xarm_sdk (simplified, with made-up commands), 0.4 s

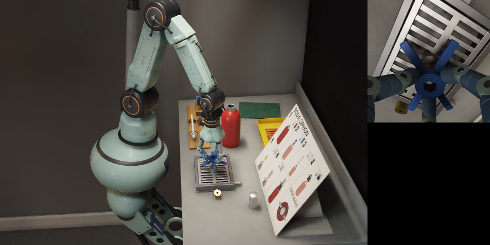R 251 -160 93, 0 0 -100, 100 0 0, 28, tips 0 -20 146, 19 12 147, -20 12 146. Base. Camera 169 -1586 1124, -1 85 -52, 100 -1 -5
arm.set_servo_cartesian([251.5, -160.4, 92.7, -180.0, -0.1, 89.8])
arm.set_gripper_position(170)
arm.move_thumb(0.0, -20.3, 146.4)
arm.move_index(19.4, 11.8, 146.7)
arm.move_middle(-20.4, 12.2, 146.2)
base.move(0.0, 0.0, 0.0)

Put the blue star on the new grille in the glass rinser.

arm.set_servo_cartesian([250.8, -160.3, 69.2, -180.2, -0.2, 89.8])
arm.set_gripper_position(81)
arm.move_thumb(0.0, -6.0, 140.2)
arm.move_index(-1.7, 0.7, 135.6)
arm.move_middle(-1.2, 2.1, 136.1)
base.move(0.1, -0.1, 0.0)
